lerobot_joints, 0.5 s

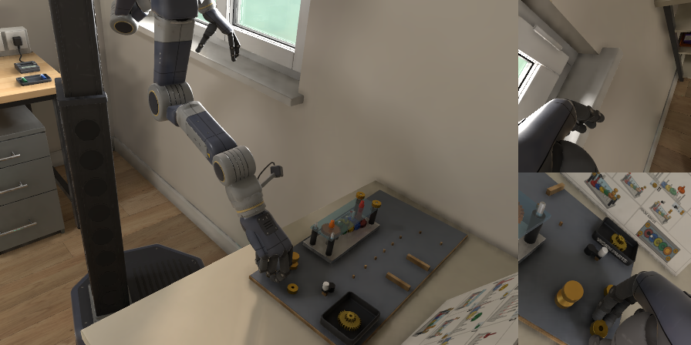R joints 76 -3 4 85 10 -46 -15, 178 -571 26, 0 0 -100, 35 -94 0, 15, tips 15 32 125, 24 62 126, 6 62 125, -10 40 64, -22 40 58. L joints -92 -39 77 137 34 -93 19, 315 178 253, -16 6 -98, -93 34 17, 96, tips 15 12 123, 21 -106 124, 4 -106 125, -13 -107 122, -28 -104 102. Torso joints 733. Base. Camera -163 -1142 671, 39 76 -53, 91 -41 8
{"right_j1.pos": 76.1, "right_j2.pos": -3.2, "right_j3.pos": 4.3, "right_j4.pos": 85.3, "right_j5.pos": 9.7, "right_j6.pos": -45.8, "right_j7.pos": -15.4, "right_grip.pos": 15, "right_thumb_x.pos": 15.1, "right_thumb_y.pos": 32.2, "right_thumb_z.pos": 124.6, "right_index_x.pos": 23.7, "right_index_y.pos": 61.5, "right_index_z.pos": 125.6, "right_middle_x.pos": 6.1, "right_middle_y.pos": 61.9, "right_middle_z.pos": 125.4, "right_ring_x.pos": -9.7, "right_ring_y.pos": 40.4, "right_ring_z.pos": 64.5, "right_little_x.pos": -21.6, "right_little_y.pos": 39.6, "right_little_z.pos": 57.9, "left_j1.pos": -91.6, "left_j2.pos": -38.6, "left_j3.pos": 77.3, "left_j4.pos": 136.7, "left_j5.pos": 34.0, "left_j6.pos": -93.0, "left_j7.pos": 19.4, "left_grip.pos": 100, "left_thumb_x.pos": 15.0, "left_thumb_y.pos": 12.1, "left_thumb_z.pos": 123.1, "left_index_x.pos": 21.1, "left_index_y.pos": -105.7, "left_index_z.pos": 124.2, "left_middle_x.pos": 4.0, "left_middle_y.pos": -106.2, "left_middle_z.pos": 125.3, "left_ring_x.pos": -12.5, "left_ring_y.pos": -106.9, "left_ring_z.pos": 121.6, "left_little_x.pos": -28.1, "left_little_y.pos": -104.4, "left_little_z.pos": 102.2, "t1.pos": 732.7, "forward.pos": 0.0, "left.pos": 0.0, "turn_left.pos": 0.0}

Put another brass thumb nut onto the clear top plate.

{"right_j1.pos": 75.0, "right_j2.pos": -3.2, "right_j3.pos": 4.2, "right_j4.pos": 95.5, "right_j5.pos": 7.5, "right_j6.pos": -55.8, "right_j7.pos": -11.9, "right_grip.pos": 0, "right_thumb_x.pos": 16.1, "right_thumb_y.pos": 44.3, "right_thumb_z.pos": 120.5, "right_index_x.pos": 22.7, "right_index_y.pos": 54.5, "right_index_z.pos": 123.6, "right_middle_x.pos": 5.9, "right_middle_y.pos": 55.9, "right_middle_z.pos": 123.1, "right_ring_x.pos": -9.6, "right_ring_y.pos": 40.3, "right_ring_z.pos": 59.0, "right_little_x.pos": -21.0, "right_little_y.pos": 39.5, "right_little_z.pos": 54.5, "left_j1.pos": -91.6, "left_j2.pos": -38.6, "left_j3.pos": 77.3, "left_j4.pos": 136.7, "left_j5.pos": 34.0, "left_j6.pos": -93.0, "left_j7.pos": 19.4, "left_grip.pos": 100, "left_thumb_x.pos": 15.0, "left_thumb_y.pos": 12.1, "left_thumb_z.pos": 123.1, "left_index_x.pos": 21.1, "left_index_y.pos": -105.7, "left_index_z.pos": 124.2, "left_middle_x.pos": 4.0, "left_middle_y.pos": -106.2, "left_middle_z.pos": 125.3, "left_ring_x.pos": -12.5, "left_ring_y.pos": -106.9, "left_ring_z.pos": 121.6, "left_little_x.pos": -28.1, "left_little_y.pos": -104.4, "left_little_z.pos": 102.2, "t1.pos": 732.7, "forward.pos": 0.0, "left.pos": 0.0, "turn_left.pos": 0.0}
